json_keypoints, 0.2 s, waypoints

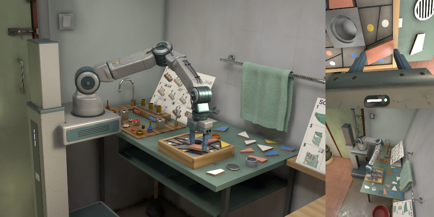R 318 -508 81, 0 -1 -100, 0 -100 1, 66. Base. Camera -771 -1617 717, 60 75 -29, 79 -62 3
{"arm": {"points": [318.5, -507.0, 200.8, 318.3, -465.0, 80.5, 317.9, -550.8, 81.1]}, "base": [0.0, 0.0, 0.000]}

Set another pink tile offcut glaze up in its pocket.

{"arm": {"points": [318.5, -507.1, 198.7, 318.3, -466.5, 78.4, 318.0, -549.5, 79.0]}, "base": [-0.2, 0.0, 0.000]}
